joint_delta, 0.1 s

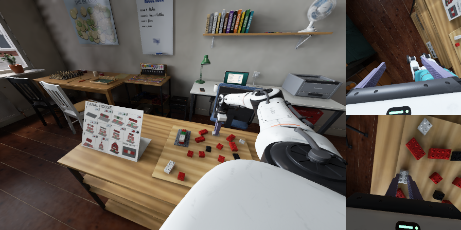R joints 83 82 -118 43 -64 66 107, 301 -750 44, 0 0 -100, -49 87 0, 29. L joints -14 141 46 94 142 -103 38, 358 257 494, 0 0 -100, 0 -100 0, 128. Torso joints 387. Base. Head -49 33. Camera 128 -68 597, 55 -64 -55, -76 -65 0

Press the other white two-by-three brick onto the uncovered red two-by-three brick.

R492496499495509495496471 L499501500499500500500500 B500500500 E501500
